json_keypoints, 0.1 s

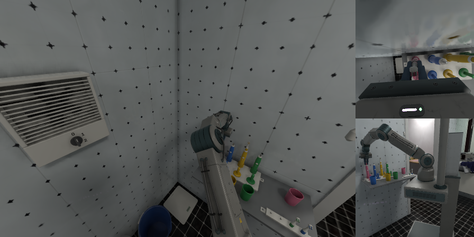R 746 -54 185, 29 -17 -94, -49 -87 0, 14. Base. Camera 14 164 734, 86 13 -48, 15 -99 0
{"arm": {"points": [710.9, -33.4, 297.7, 754.6, -38.9, 184.8, 737.9, -68.3, 184.9]}, "base": [0.0, 0.0, 0.000]}

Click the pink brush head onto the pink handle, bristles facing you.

{"arm": {"points": [710.0, -33.5, 293.9, 752.0, -41.9, 181.0, 738.7, -65.2, 181.0]}}
